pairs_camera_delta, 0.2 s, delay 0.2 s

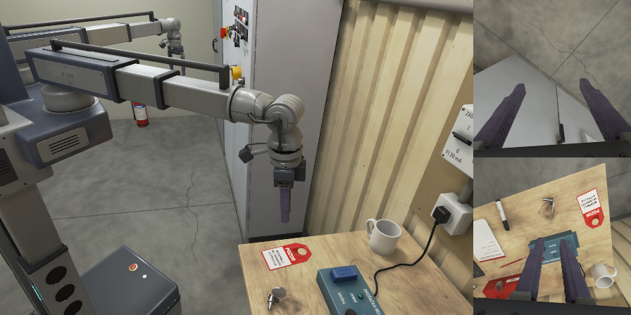R 111 124 664, 9 86 51, 24 -51 82, 22. L -324 -472 1612, -1 85 53, -81 -32 50, 80. Camera 787, 1 -85 -53

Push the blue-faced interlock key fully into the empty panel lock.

R: position x=+0 y=+13 z=+8 | L: position x=+0 y=+13 z=+8
